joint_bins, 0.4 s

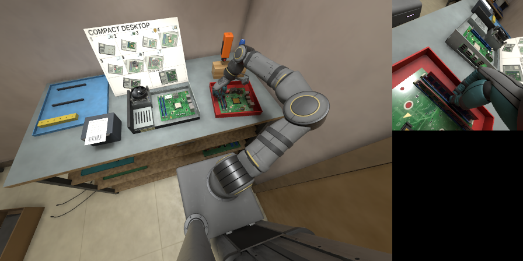R joints -101 -51 -98 91 -27 76 -77, 443 -117 35, -4 -20 -98, 17 96 -21, 0, tips 11 35 104, 14 44 105, 4 45 105. Torso joints 378. Base. Camera 4 140 534, 48 -14 -86, -28 -96 0

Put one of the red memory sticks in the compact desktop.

128 132 133 121 132 137 129 0 128 128 128 128 128 128 128 128 128 128 128 128 128
